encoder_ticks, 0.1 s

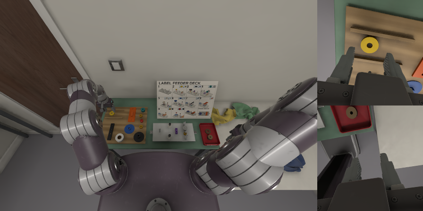R joints 53 0 40 117 1 23 -54, 226 -403 1045, 1 0 -100, 1 -100 0, 39. L joints 23 51 33 56 1 40 -23, 507 374 915, 0 -1 -100, 0 -100 1, 56. Torso joints 821. Base. Head 0 55. Camera 15 0 1686, 57 0 -82, 0 -100 0
2649,2047,2501,3376,2060,2311,1431,39,2306,2627,2426,2691,2055,2499,1785,56,821,0,0,2048,2048,2674

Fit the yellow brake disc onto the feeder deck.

2648,2047,2500,3375,2054,2312,1439,39,2310,2661,2417,2666,2051,2494,1783,56,821,0,0,2048,2049,2674
